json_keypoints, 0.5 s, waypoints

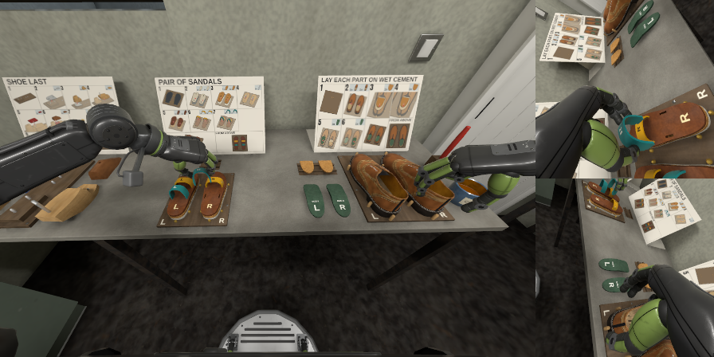R 323 -357 1105, 1 1 -100, 58 82 1, 61, tips 15 8 124, 24 85 125, 7 85 125, -10 40 66, -22 40 59. L 472 195 1032, 30 9 -95, -32 95 0, 38, tips 14 -21 124, 24 -75 126, 6 -73 126, -10 -43 56, -22 -42 51. Base. Head 0 46. Camera 102 -1 1390, 69 0 -72, 0 -100 0
{"right": {"points": [322.0, -357.8, 1224.8, 300.1, -390.4, 1104.4, 346.9, -323.9, 1105.3], "thumb": [15.4, 8.4, 124.0], "index": [23.7, 84.5, 125.2], "middle": [6.6, 84.7, 124.8], "ring": [-9.8, 39.9, 66.4], "little": [-21.6, 39.5, 59.3]}, "left": {"points": [436.4, 183.8, 1146.3, 462.6, 222.7, 1032.1, 481.0, 167.6, 1032.3], "thumb": [14.1, -20.7, 123.9], "index": [23.7, -74.5, 125.6], "middle": [5.9, -73.0, 125.6], "ring": [-9.9, -43.3, 56.0], "little": [-22.0, -41.5, 51.1]}, "base": [0.0, 0.0, 0.000], "head": [-0.001, 0.803]}

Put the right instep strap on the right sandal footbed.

{"right": {"points": [321.8, -357.6, 1224.9, 300.4, -390.6, 1104.4, 346.5, -323.6, 1105.3], "thumb": [15.5, 7.9, 123.9], "index": [23.7, 84.6, 125.2], "middle": [6.5, 85.3, 124.8], "ring": [-9.9, 39.9, 66.4], "little": [-21.4, 39.5, 59.4]}, "left": {"points": [417.7, 180.3, 1105.0, 454.7, 202.0, 990.8, 455.3, 158.7, 991.0], "thumb": [14.7, -31.6, 122.1], "index": [23.4, -67.3, 124.6], "middle": [5.8, -69.7, 124.9], "ring": [-10.0, -43.1, 55.8], "little": [-21.4, -41.7, 51.7]}, "base": [-0.5, 0.4, 0.001]}
